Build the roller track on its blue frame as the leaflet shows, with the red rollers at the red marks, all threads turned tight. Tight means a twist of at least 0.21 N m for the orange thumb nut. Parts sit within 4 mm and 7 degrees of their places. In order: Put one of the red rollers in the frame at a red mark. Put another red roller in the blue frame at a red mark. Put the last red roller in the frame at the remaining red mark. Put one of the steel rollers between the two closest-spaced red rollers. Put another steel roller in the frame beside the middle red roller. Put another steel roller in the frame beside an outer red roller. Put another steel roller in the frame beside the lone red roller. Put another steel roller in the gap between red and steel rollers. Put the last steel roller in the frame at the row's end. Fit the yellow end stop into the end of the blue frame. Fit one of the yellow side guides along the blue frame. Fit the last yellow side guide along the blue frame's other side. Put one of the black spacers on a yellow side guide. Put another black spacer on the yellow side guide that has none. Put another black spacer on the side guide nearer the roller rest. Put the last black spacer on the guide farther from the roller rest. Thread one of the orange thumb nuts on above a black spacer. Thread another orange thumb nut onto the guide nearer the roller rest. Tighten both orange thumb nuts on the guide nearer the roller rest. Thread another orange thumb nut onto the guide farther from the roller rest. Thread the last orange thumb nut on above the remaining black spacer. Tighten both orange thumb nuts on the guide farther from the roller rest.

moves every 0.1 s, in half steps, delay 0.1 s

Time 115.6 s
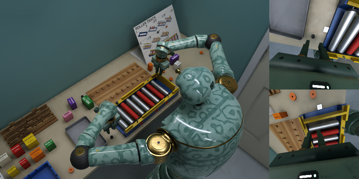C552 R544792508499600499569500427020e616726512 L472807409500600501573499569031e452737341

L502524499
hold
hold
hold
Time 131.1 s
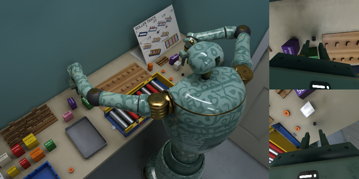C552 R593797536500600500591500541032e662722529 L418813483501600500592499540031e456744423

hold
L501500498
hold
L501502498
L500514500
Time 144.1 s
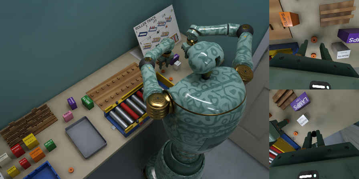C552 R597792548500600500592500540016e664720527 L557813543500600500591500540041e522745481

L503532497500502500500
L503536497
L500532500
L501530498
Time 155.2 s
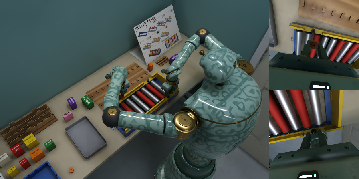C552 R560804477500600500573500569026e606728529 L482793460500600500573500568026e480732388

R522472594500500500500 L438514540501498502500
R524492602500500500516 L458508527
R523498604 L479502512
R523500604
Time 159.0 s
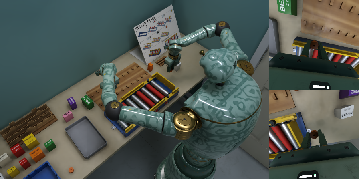C552 R565799524500600500573500569026e632722538 L468796469500600500573500569026e482735398

R403494489
R403498489
R405500488
R405500488
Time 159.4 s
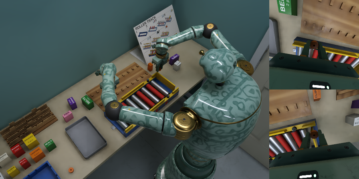C552 R544797521501600500573500569026e612723532 L468796469500600500573500569026e482735398

R408504488
R426514492
R458528494
R483528498
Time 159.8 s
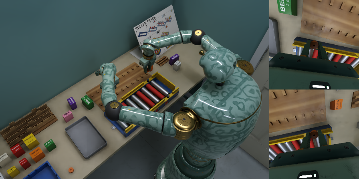C552 R525798519501600500573500569026e595727521 L468796469500600500573500569026e482735398

R497516502
hold
hold
hold
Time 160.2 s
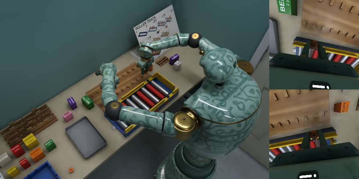C552 R522802519500600500573500569026e593730520 L468796469500600500573500569026e482735398

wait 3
R516500475
R529504451
R530508453
R522510466
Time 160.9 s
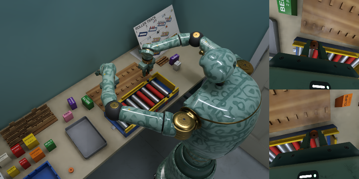C552 R525803514500600500573500569026e595729522 L468796469500600500573500569026e482735398

R511508482
hold
hold
hold
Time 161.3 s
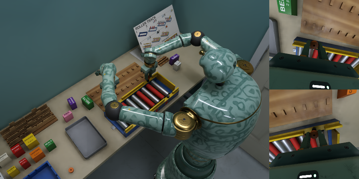C552 R528804509500600500573500569026e596729523 L468796469500600500573500569026e482735398

R502500499
R500504500
R500508500
R501508497
R502508499
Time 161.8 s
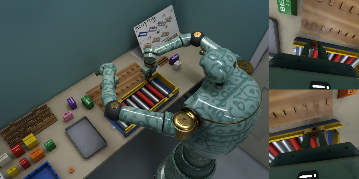C552 R528806509500600500573500569026e596729523 L468796469500600500573500569026e482735398

R502508499
R502508499
R500510500
R502508499
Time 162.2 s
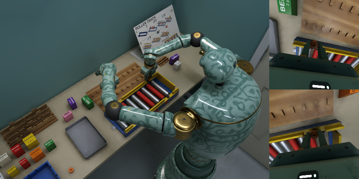C552 R528807509500600500573500569027e596731523 L468796469500600500573500569026e482735398

hold
hold
L502518496
L503534494
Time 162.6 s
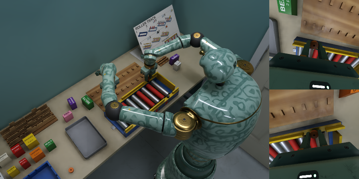C552 R528808509500600500573500569026e596731522 L468796469500600500573500569026e482735398

L501524495
hold
L502500499
hold
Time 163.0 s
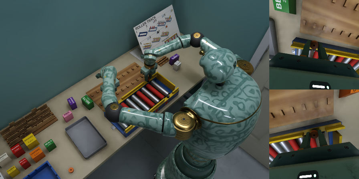C552 R528808509500600500573500569026e596731522 L468801468500600500573500569026e482738397

hold
hold
hold
L524500486
L546502471
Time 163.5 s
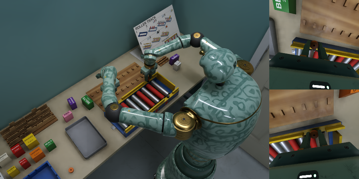C552 R528808509500600500573500569026e596731522 L469801467500600500573500569026e482738397

L543506471
L530510480
L517508490
hold
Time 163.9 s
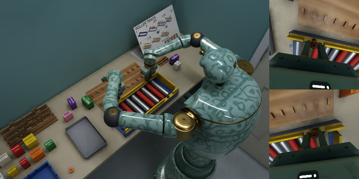C552 R528808509500600500573500569026e596731523 L477803462500600500573500569026e481738391

hold
hold
L500500500
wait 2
L498500501
hold
L500500500
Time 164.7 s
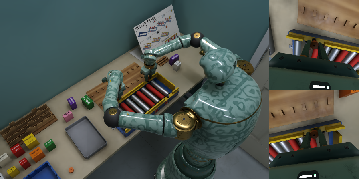C552 R528808509500600500573500569026e596731523 L477803462500600500573500569026e481738390

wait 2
L502502499
L502506499
L502508499
L500508500
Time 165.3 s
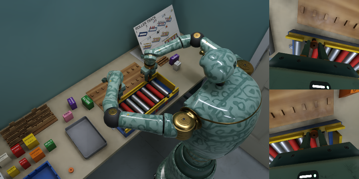C552 R528808509500600500573500569026e596731523 L478804462500600500573500569026e481738390

L500508500
L500508500
L500510500
L500508500
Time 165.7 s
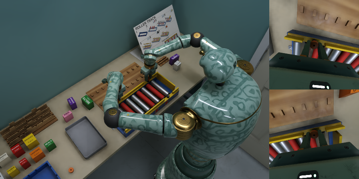C552 R528808509500600500573500569026e596731523 L477806462500600500573500569025e481739390

hold
hold
R500500500 L500500500
hold
hold
